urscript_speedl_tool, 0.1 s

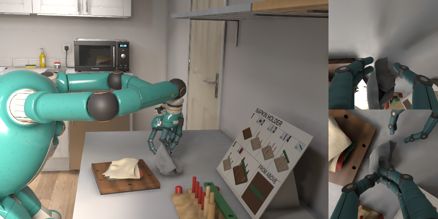R 36 436 1345, -5 96 28, 69 -17 70, 0, tips 0 -15 144, 12 -2 145, -12 -2 146. L 7 513 1491, 6 93 -37, 98 1 17, 43, tips 0 31 146, 12 -30 146, -12 -30 147. Base. Camera 559, 1 22 98, 100 -3 0

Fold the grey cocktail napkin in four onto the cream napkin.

speedl(in_tool([0.002, -0.003, -0.001, -0.01, -0.02, 0.03]), a=5) # right
rq_move(255) # right
set_thumb([0.000, 0.000, 0.000]) # right
set_index([0.000, 0.000, 0.000]) # right
set_middle([0.000, 0.000, 0.000]) # right
speedl(in_tool([0.009, -0.006, 0.008, 0.02, -0.01, -0.12]), a=5) # left
rq_move(167) # left
set_thumb([0.000, 0.000, 0.000]) # left
set_index([0.000, 0.000, 0.000]) # left
set_middle([0.000, 0.000, 0.000]) # left
set_base([0.000, 0.000, 0.00])
